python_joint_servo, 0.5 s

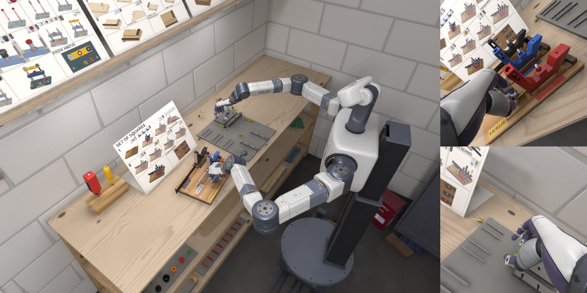R joints 85 38 -85 73 69 -54 51, 733 -198 102, 3 25 -97, 100 -10 0, 20, tips 15 22 124, 15 71 125, 6 44 74, -10 40 66, -21 39 59. L joints 84 52 -95 106 55 -54 51, 596 188 47, 3 -2 -100, -96 27 -3, 0, tips 15 -40 124, 21 -53 126, 5 -52 125, -12 -47 122, -27 -48 109. Torso joints 667. Base. Camera 216 1123 1253, 26 -67 -70, -93 -36 -1
right.servo_j([1.486, 0.665, -1.489, 1.281, 1.199, -0.946, 0.892])
right.gripper.move(0.020)
right.move_thumb(0.015, 0.022, 0.124)
right.move_index(0.015, 0.071, 0.125)
right.move_middle(0.006, 0.044, 0.074)
right.move_ring(-0.010, 0.040, 0.066)
right.move_little(-0.021, 0.039, 0.059)
left.servo_j([1.475, 0.907, -1.657, 1.852, 0.958, -0.934, 0.892])
left.gripper.move(0.000)
left.move_thumb(0.015, -0.040, 0.124)
left.move_index(0.021, -0.053, 0.126)
left.move_middle(0.005, -0.052, 0.125)
left.move_ring(-0.012, -0.047, 0.122)
left.move_little(-0.027, -0.048, 0.109)
torso.move(0.667)
base.move(0.000, 0.000, 0.000)

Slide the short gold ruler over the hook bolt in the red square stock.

right.servo_j([1.486, 0.667, -1.489, 1.282, 1.200, -0.946, 0.891])
right.move_thumb(0.015, 0.021, 0.124)
left.servo_j([1.472, 0.892, -1.654, 1.854, 0.950, -0.945, 0.906])
left.gripper.move(0.001)
left.move_thumb(0.017, -0.054, 0.118)
left.move_index(0.020, -0.043, 0.122)
left.move_middle(0.004, -0.050, 0.124)
